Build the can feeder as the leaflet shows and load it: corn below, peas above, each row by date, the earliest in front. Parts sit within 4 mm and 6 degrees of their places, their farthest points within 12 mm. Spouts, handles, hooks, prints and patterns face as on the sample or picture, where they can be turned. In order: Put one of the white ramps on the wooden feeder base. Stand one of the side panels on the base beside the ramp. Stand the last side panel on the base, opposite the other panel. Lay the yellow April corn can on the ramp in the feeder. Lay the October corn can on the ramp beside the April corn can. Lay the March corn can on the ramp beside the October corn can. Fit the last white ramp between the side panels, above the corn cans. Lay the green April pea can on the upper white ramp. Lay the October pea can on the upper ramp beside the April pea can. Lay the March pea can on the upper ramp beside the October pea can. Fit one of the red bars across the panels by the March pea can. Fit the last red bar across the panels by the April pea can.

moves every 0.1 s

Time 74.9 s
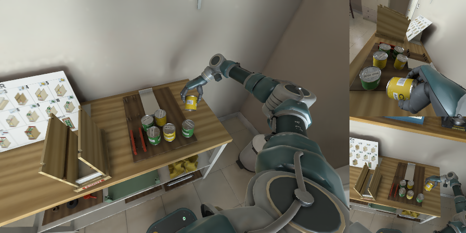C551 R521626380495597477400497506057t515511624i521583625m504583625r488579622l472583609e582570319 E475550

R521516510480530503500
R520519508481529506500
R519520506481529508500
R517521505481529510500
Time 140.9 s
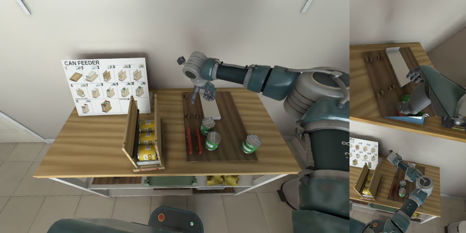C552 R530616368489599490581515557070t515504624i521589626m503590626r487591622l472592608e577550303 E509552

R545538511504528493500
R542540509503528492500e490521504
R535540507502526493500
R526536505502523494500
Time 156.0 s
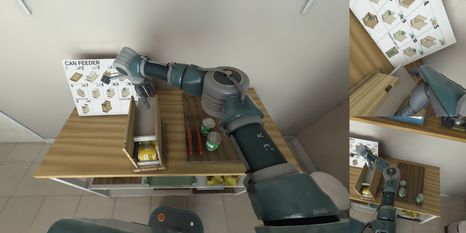C552 R467613363533590474481534592096t516485621i521609622m504609624r487609620l472606601e529555311 E509552

R502503487
R502500485l500501499
R502500484
R501500483
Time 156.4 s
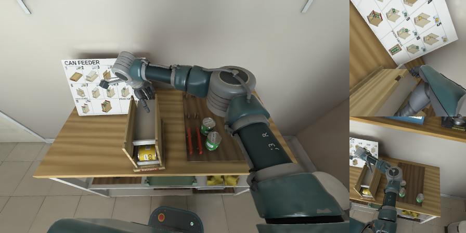C552 R468614357534590474482534592096t516485621i521609622m504609624r487609620l473606601e532555311 E509552

R501500483l499503498
R501500483
R501500484
R501500486
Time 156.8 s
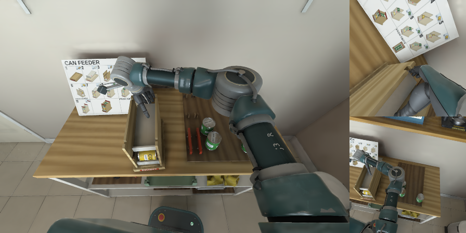C552 R469614350534590474482534592096t516485621i521609622m504609624r487609620l472608600e536555312 E509552

R501500487
R500500489l500501499
R500500491
R500500494
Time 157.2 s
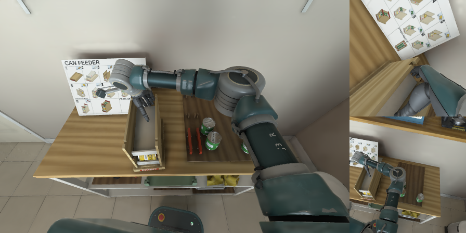C552 R469614347534590474482534592096t516485621i521609622m504609624r487609620l472606601e538555312 E509552

R501500496l499503498
hold
hold
hold
R499497499t499504502i500494502m500495501r500496502l500493504
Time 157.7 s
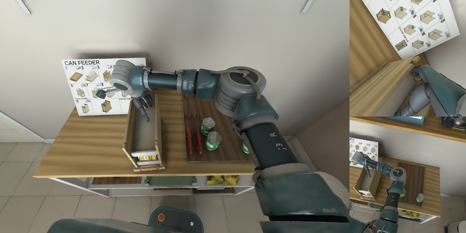C552 R469614346534590474482534592096t516485621i521609622m504609624r487609620l472608600e538555312 E509552

R499493499t499509503i500489503m500489501r500490502l500488507
R500484499t500510503i501500500m500489501r500490501
R500475498500499499500t500508502i500502499
R501464493i500503499m501501501r500495500
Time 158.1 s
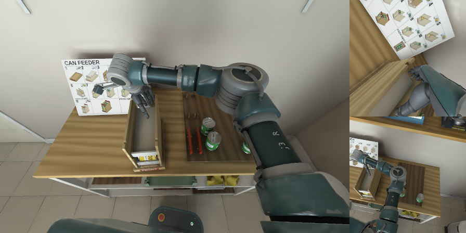C552 R469610346534590474482534592094t515494624i521606623m504599625r487600621l472596607e538552312 E509552

R502456489501497500500t500504500i500502499r500496500
R507456486502491500500t500506501i500499500m500497500r501500500l500502499e514474498
R513461485502484500500t500501500i500499501m500498500r500499500l501500500e524471496
R524472487503477500500t500501500i500494503m500495500e537480495
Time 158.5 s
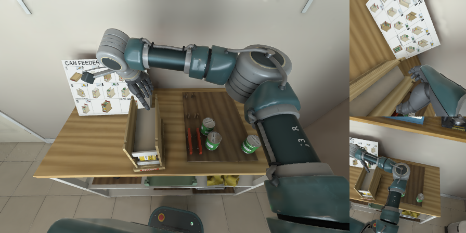C552 R472591341538591481470532590088t515500625i521608623m504598625r488597621l472596606e544542311 E509552

R534484491504470500500i500490503e550494493
R543497497505466501500i500489502e562505489
R550506501506465502500
R555514503507465502500t500499500
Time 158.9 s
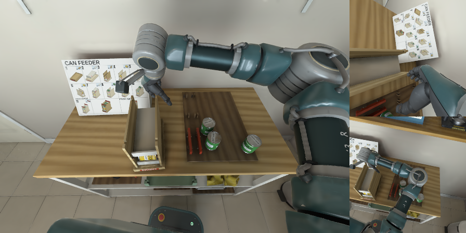C552 R490588341540592506431526568081t515500625i521596626m504595625r487595621l473596607e569542306 E509552

R556520504507466502500t500509501i500497501m500497500
R556524505508467502500t500500499i500499500m500499500
R556528505509469503500t500503500i500498500m500499500e562529452
R555531504510471503500t500495499i500500499m500501500e554528448
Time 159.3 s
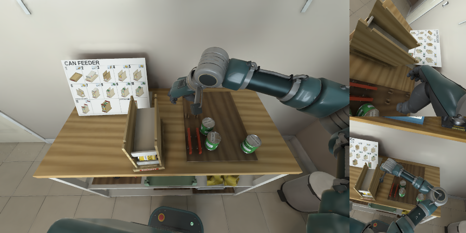C552 R513598344526591533406516529076t515502625i521594626m504593625r487595621l473596607e598554289 E509552

R553534503511474504500e546525446
R549538502511476505500
R545540501512479505500
R537540500512482505500
